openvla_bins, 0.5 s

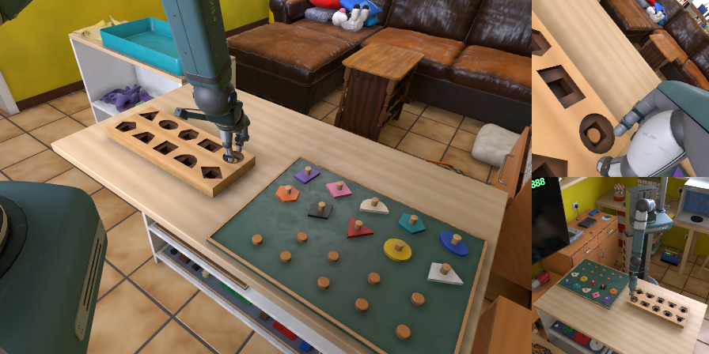R -76 -61 833, -5 77 64, 36 -58 72, 18, tips 15 24 124, 15 70 126, 6 44 74. Base. Camera 559, 5 -77 -64

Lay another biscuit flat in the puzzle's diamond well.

152 185 60 127 150 147 46 128 128 128 128 128 128 128 128 128 128 128 128
